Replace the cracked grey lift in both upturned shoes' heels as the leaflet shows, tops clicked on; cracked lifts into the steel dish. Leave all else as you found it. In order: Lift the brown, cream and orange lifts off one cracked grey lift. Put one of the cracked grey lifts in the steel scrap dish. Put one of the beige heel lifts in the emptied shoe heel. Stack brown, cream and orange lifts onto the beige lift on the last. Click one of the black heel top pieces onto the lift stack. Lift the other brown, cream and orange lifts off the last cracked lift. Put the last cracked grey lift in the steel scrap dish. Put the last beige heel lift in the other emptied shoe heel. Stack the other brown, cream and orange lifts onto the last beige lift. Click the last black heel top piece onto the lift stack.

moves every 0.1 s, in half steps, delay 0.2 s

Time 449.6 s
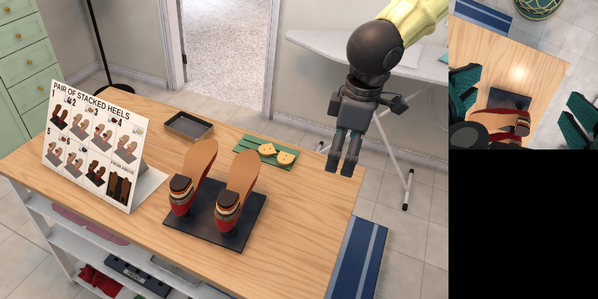C542 R560621382500600500459500409112e654498418

hold
R497500505502506500500
R488500516503518503500
R477498529506532508500
R467496542508542508500
R464496547510550511500
R461496550512554511500e489490434
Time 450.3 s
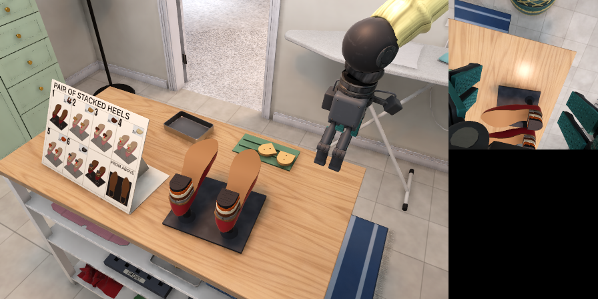C542 R556620388497600504440501420112e654496411

R462496548512552511500e485496433
R462496548512550511500e481500432
R467498542510544509500e481504440
R477498527509530506500e484504455
R488500516505518503500
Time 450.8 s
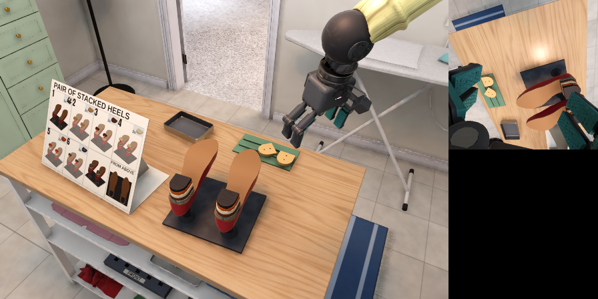C542 R546618401493598516410501456112e650495394

R496500507
hold
hold
hold
hold
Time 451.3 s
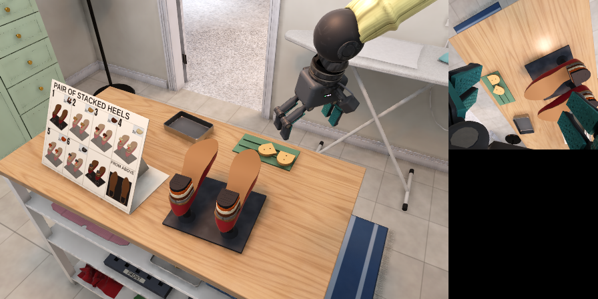C542 R544618403493598519407500464112e649496391

hold
B501500501
B509500506
B522500516
R492506500500500500500 B536501526
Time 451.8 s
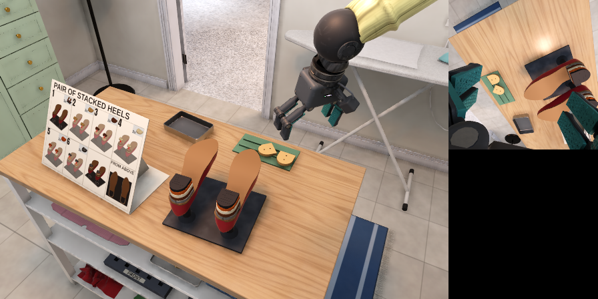C542 R542617402492598519407500462112e647496391

R490508500 B546501534
B552502537
B554502539
R501500496 B551502535
B544501530
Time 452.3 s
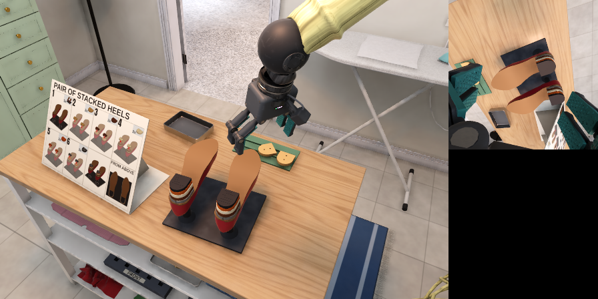C542 R511618390490598518413500452112e616496392

B532501522
R506498501 B518500513
R510494502
R510496502
R504500501
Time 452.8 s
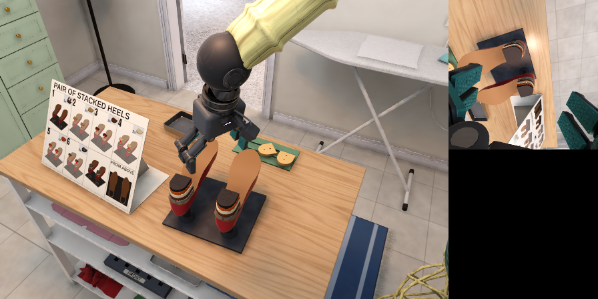C542 R494618382489598517416500446112e599496391

hold
hold
hold
hold
hold
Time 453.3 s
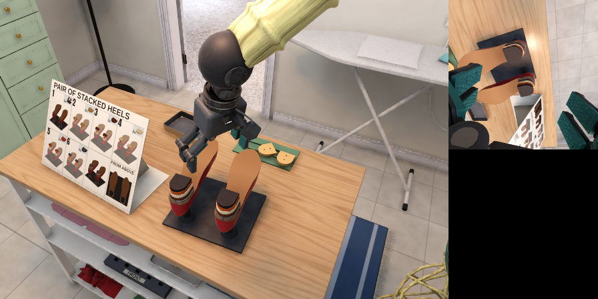C542 R494618382489598517416500446112e599496391

hold
R501514502498510500462
R506526508494524499500
R511546515492540500500
R511560521488552499500
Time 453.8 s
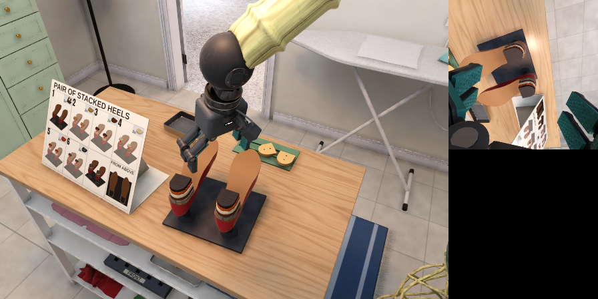C542 R495622383491598516410499457086e597496390

R515570524486560499500
R516576526486566499500e465522500
R516582526486566499500
R516584526486564499500
R512574519488556499500
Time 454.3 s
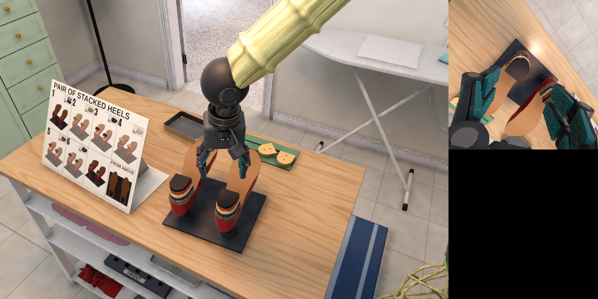C542 R498640389498600507400498508074e589502388

R509560513490544500500
R505544505494526501500
R503534503
R502520500
hold
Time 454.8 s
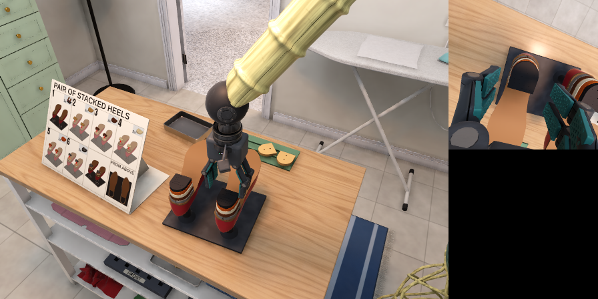C542 R500656393500600500409500541074e581508390

hold
R502518499500500500496
R500536500
R498550500e472524504
R500552500e470526503
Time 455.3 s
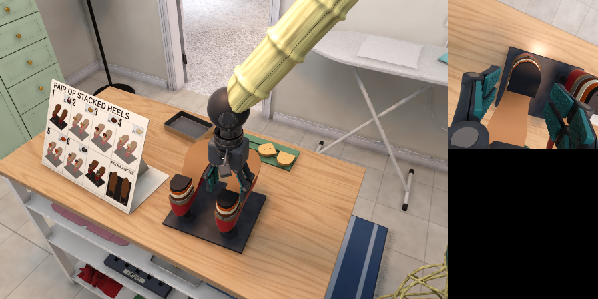C542 R501659393500600500409500541070e578510390

R502548499e473524502
R502534499e480518499
R500520498e490510500
R500506500502500500500e498502500
hold
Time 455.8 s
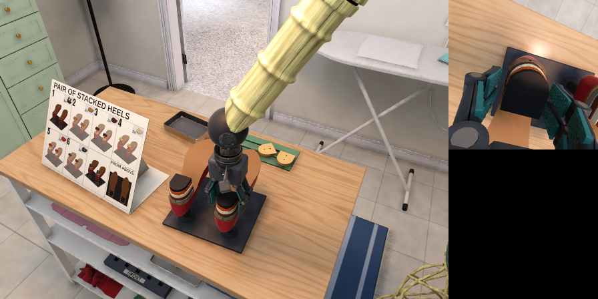C542 R501670392500600500409500541070e572515390

hold
hold
R500502500500500500476
hold
hold
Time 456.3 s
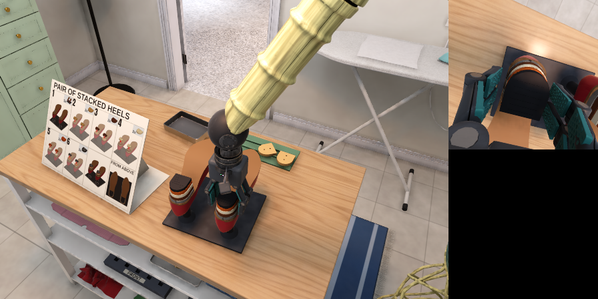C542 R501670392500600500409500541069e572515390

hold
hold
hold
R500496498500500500504
R500486498
R500472500
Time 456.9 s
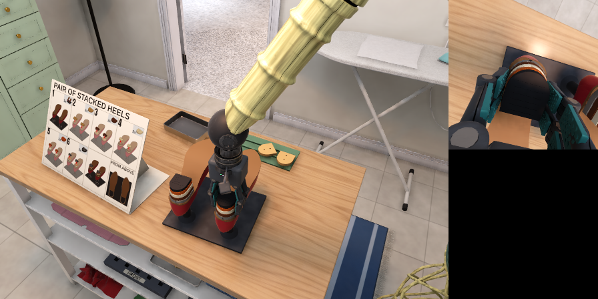C542 R501670392500600500409500541053e572515390

R500458500
R500452500
R500450500
R505452495
R513450491
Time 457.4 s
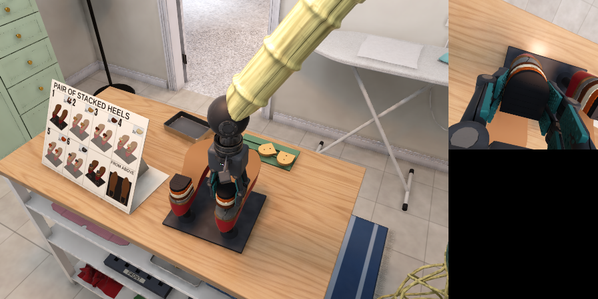C542 R501659393500600500409500541053e579509389

R527464482
R542486471
R554516464
R564542456e509496480
R568562455
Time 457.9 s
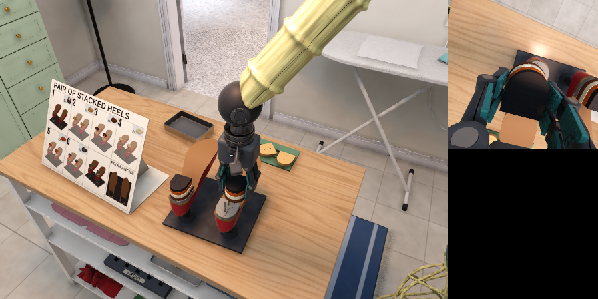C542 R509652387500600500409500541053e587503384

R566572458
R556578462
R544586469e454534493
R530592478e442546509
R517596488498500500500
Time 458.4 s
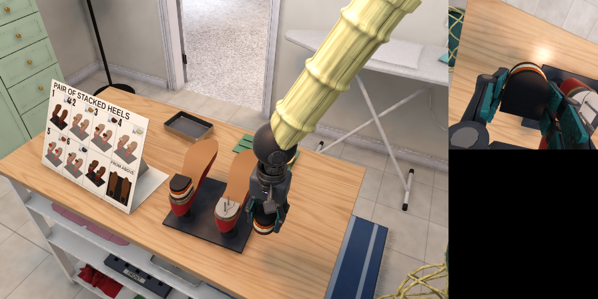C542 R526674375500600501409500541053e581508378

R510594494
R505588497
R502574499
R500554500
R500530500
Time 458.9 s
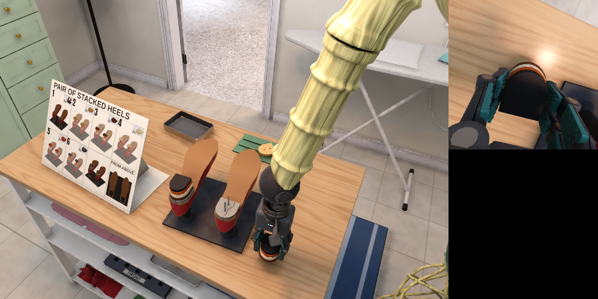C542 R528696374501600500409501541053e565524378

R502512500
hold
hold
hold
R498510500
R499520498
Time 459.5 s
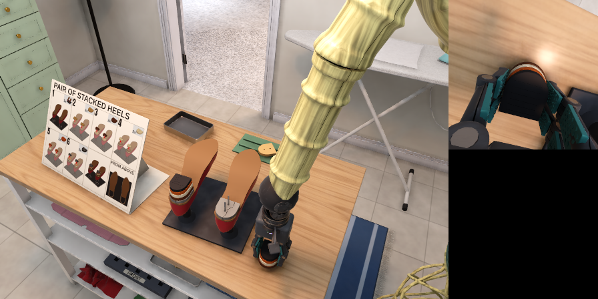C542 R528700374500600500409500541053e562527377

R500520498
R500514500
hold
R500504500500500502514
hold
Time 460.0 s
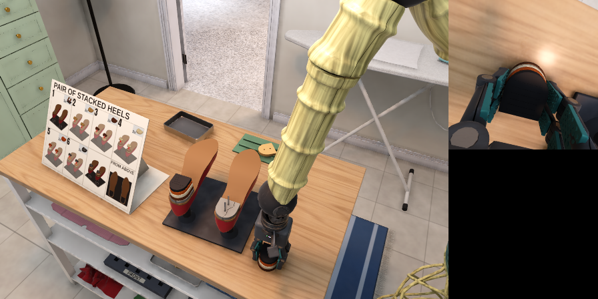C542 R528703374500600500409500541053e560530376

hold
hold
R500498500
R500482500
R500462500
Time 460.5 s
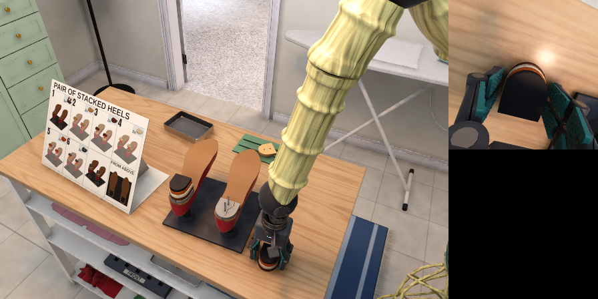C542 R527704374500600500409500541067e560530377

R502440500
R502426499500500498503e549442512
R500412500
R498404501
R490396508
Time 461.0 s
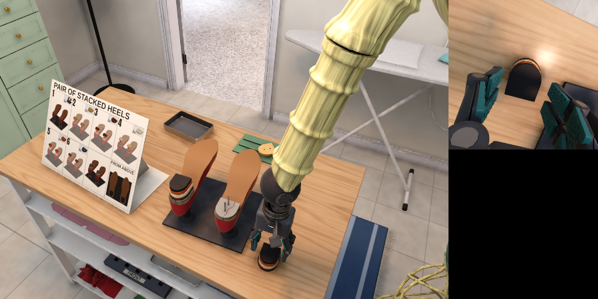C542 R528687374500600500409500541070e572517379

R480398514
R459406527
R439422539e528474538
R424440550e506492545
R417458554e486506542
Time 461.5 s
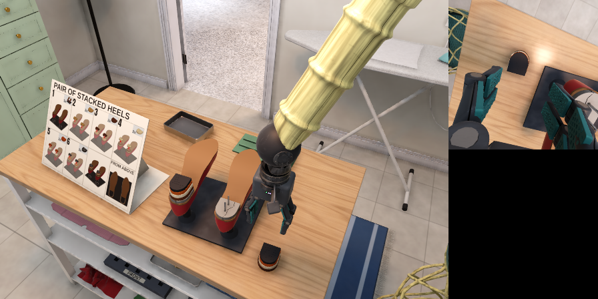C542 R521662378500600500409500541070e587504384

R422484551e471520536
R432506545e462528528
R456524529e465526516
R480528514
R495520503
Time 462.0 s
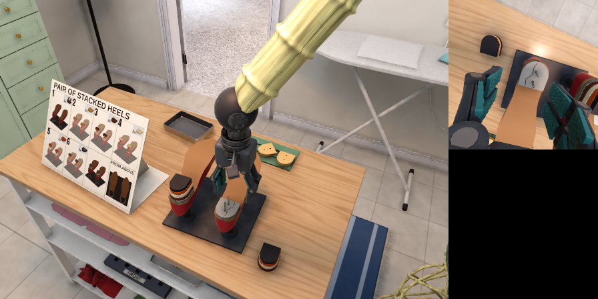C542 R501657392501600500409501541070e580508394

hold
R500502498
hold
hold
hold
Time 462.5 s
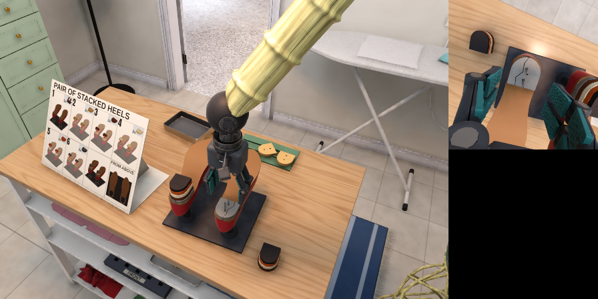C542 R501659392500600500409500541070e578510394

R502516499
R500532500
R500546500
R500550500
R502544500
R500534500
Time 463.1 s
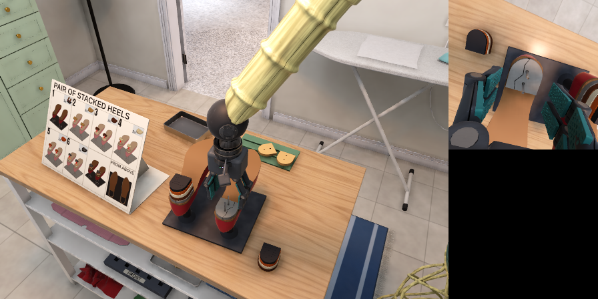C542 R501668392501600500409501541070e573514393

R500518500
hold
hold
R500500498500500502479
hold
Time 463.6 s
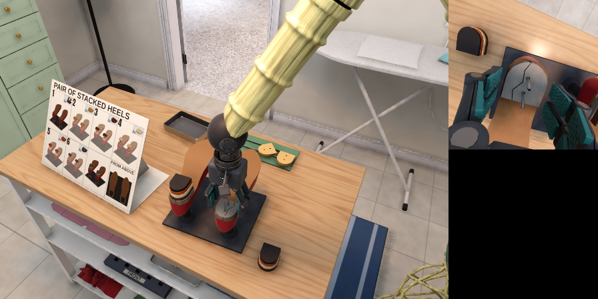C542 R501672393500600500409500541070e570517393

hold
hold
R502498500
R500484500500500500493
R500468500500500500504
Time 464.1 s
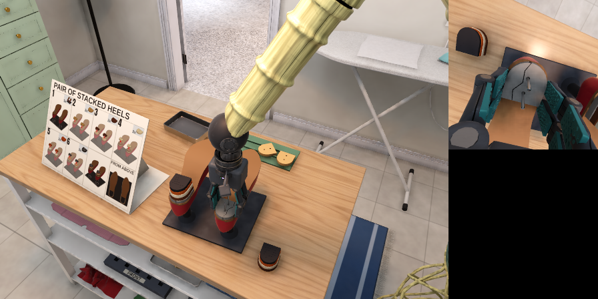C542 R501672392500600500409500541055e571516393

R500456500e525476506
R500450500e530474505
R500448500e530474503
R500448502e530474503
R497452512500496498500e526478512
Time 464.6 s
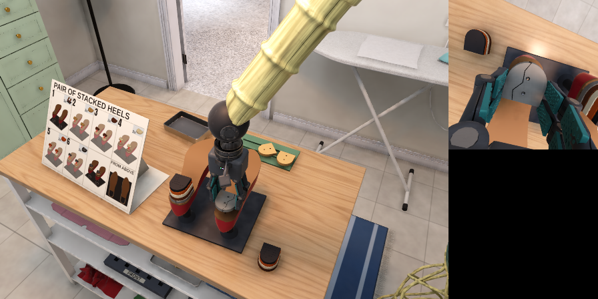C542 R501662392500600500409500541055e578510394

R494458527500490498500e521484525
R485472554500482500500e511494550
R477484579500474500500e501504574
R473494596500470500500
R471500604500468500500
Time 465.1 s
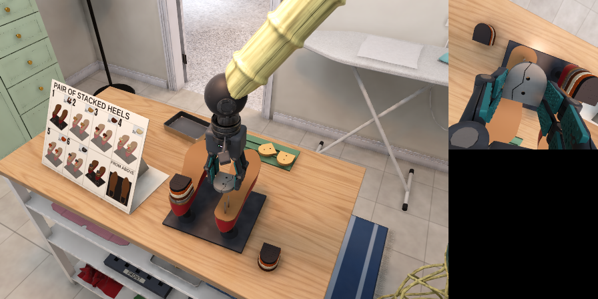C542 R498650401500600500405500531055e582507404

R472500602500466500500
R472500602502466500500e495526589
R471500604502466500500
R471502604501466502500
R472508602501466502500
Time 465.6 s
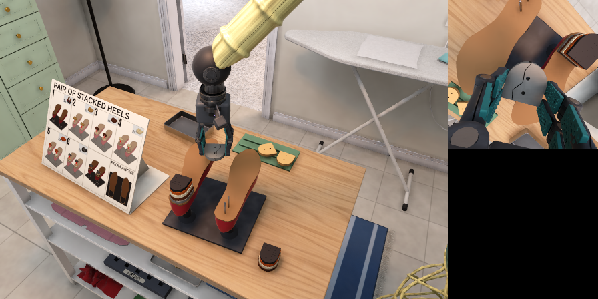C542 R491650429500600500400500500055e581514430

R472514602502466500500e495544581
R472522600500466500500e493552581
R472530598500466500500e492556576
R472536598502466500500e489560571
R473540596501468502500
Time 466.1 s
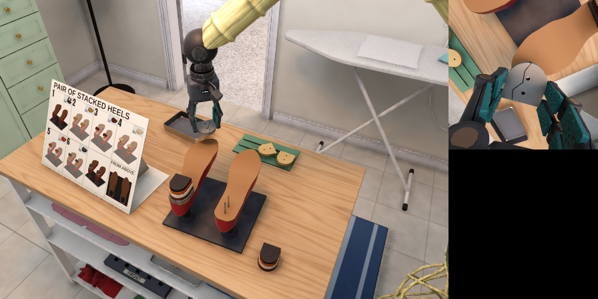C542 R483653457500600499405500468055e579527452

R473542594501468502500
R473542594502466500500
R471544594502466500500
R473544594500466502500e489578555
R474548592500468502500e489582553
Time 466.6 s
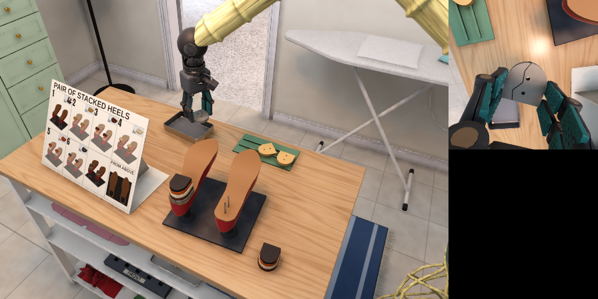C542 R475665486501600500422501437055e576545468

R475552589501470502500e486582542
R479560571501474502500
R485564548501480502500
R492556525
R496540507502496500500
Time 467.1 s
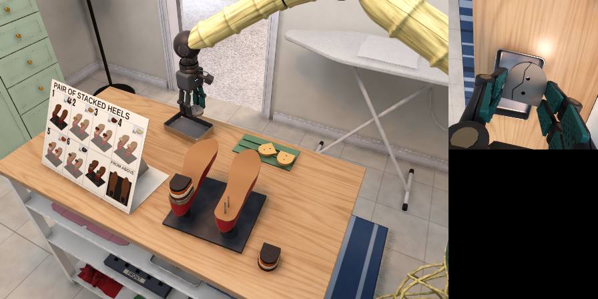C542 R470681508500600499441500419055e572567478

R499520498
R499506496
hold
hold
hold
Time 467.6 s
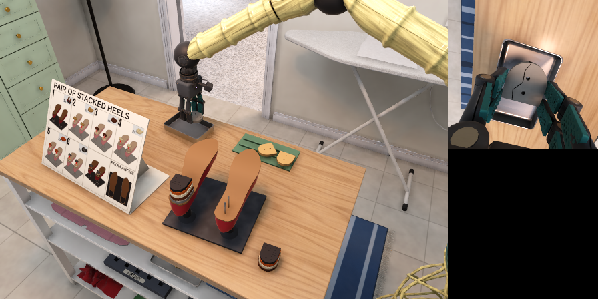C542 R469686509500600500443500418055e570570478

hold
hold
R499500496
hold
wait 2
R502512499500502500500
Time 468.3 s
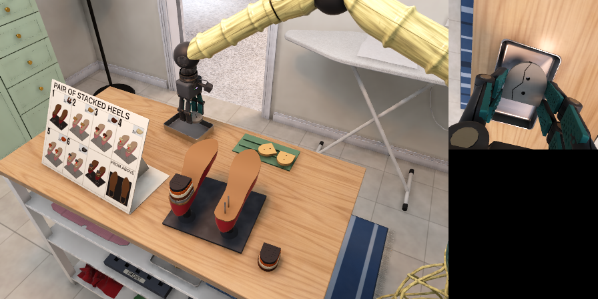C542 R469686509500600500442500418055e570570478

R504526499
R502544499
R502554499
R500552498
R500542498
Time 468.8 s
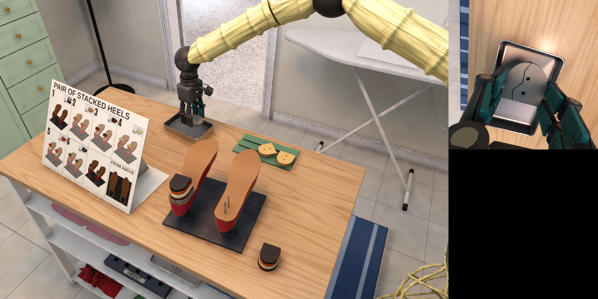C542 R470693509501600500442500419055e568575478

R500530498e499522506
R500522498500502502510
R502512499500502500507
hold
hold
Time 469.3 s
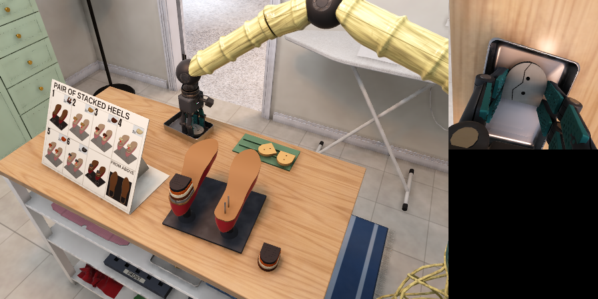C542 R470702509500600500441500419055e567580479

hold
R500500500
R500498500
R500484500
R500466498
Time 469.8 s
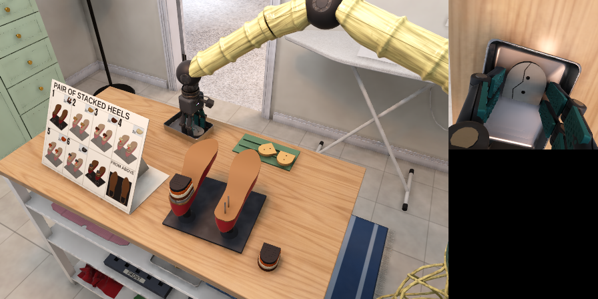C542 R470702509500600500441500419062e567580479

R500452498
R503448497
R510450494500506500500
R519460490500514500506
R530472485500530500500
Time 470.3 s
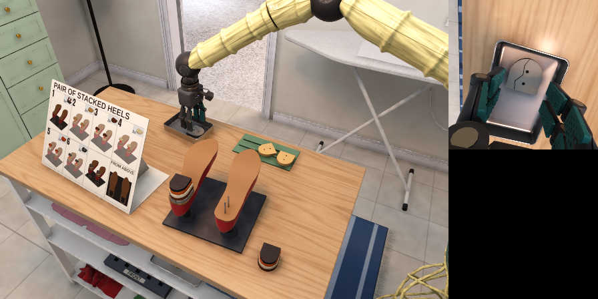C542 R470691508500600500441500420062e570571478

R542482479500548500500
R556492470500560500500e523438489
R568498467500566500500e524434485
R570500465498570500500e518436476
R570500465499570498500e512438468
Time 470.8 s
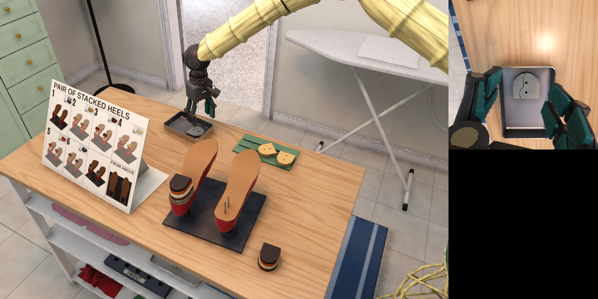C542 R481686503499600500414500449068e576555476

R568502465499570498500e509442463
R568502465500570498500e506444458
R570504465500568498500e502448455
R570502465498568500500
R568502465498570500500
